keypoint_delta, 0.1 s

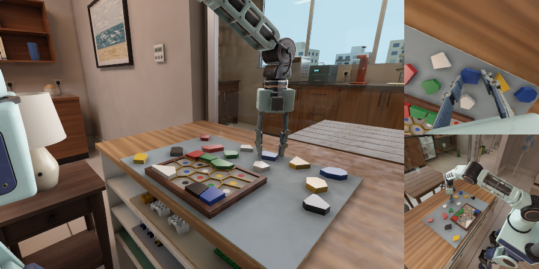R 208 231 606, 0 100 0, 99 0 -14, 51. Base. Camera 271, -1 29 96, 100 2 0

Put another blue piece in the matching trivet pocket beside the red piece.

R500498500509500499491500501
